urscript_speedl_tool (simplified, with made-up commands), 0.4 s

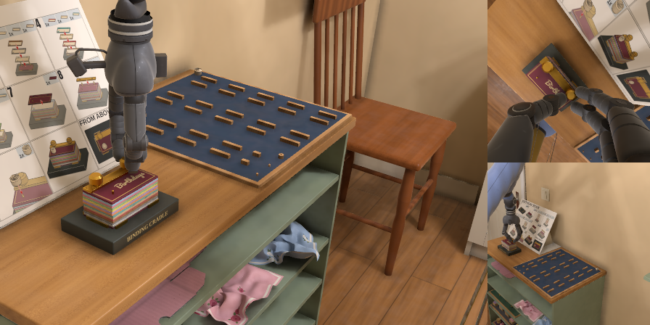R -134 451 866, 0 100 0, -26 0 97, 10, tips 0 -15 177, 15 21 178, -15 14 178. Camera 1346, 3 46 89, 100 -7 0

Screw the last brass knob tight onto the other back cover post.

speedl(in_tool([0.008, -0.008, 0.000, 0.01, 0.01, 1.95]), a=5)
rq_move(255)
set_thumb([0.000, 0.014, -0.005])
set_index([0.000, -0.011, -0.005])
set_middle([0.000, -0.012, -0.005])
